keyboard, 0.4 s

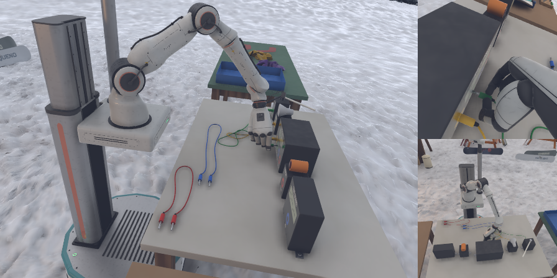R 344 683 1118, 31 94 10, -15 16 -98, 0, tips 24 52 154, 26 81 156, 9 64 89, -15 61 79, -31 60 72. Base. Camera 716, 4 51 86, 100 -8 0

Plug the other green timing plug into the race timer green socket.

> d7 r1 s1 thumb 2 19 -13 index 4 -18 -13 ring 0 -1 2 little 0 -1 1
